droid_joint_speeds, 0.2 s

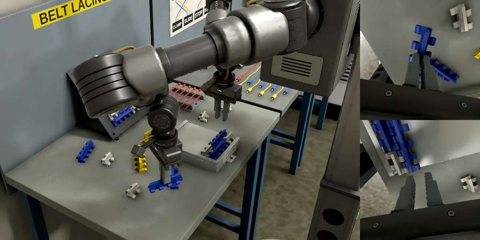R joints 82 -11 -115 113 -71 -17 -56, 303 17 100, 0 0 -100, 100 -4 0, 18. L joints 78 59 -120 131 -61 -30 34, 301 358 83, 1 0 -100, 86 -52 1, 5. Torso joints 905. Base. Camera -181 1057 815, 44 -71 -54, -85 -53 0

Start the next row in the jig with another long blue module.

[0.11, 0.70, -0.25, 0.35, 0.26, -0.14, -0.24, 0.84, 0.07, -1.05, -0.02, 0.22, -0.36, -0.07, 1.99, 1.00, 0.002, 0.000, 0.000, 0.00]
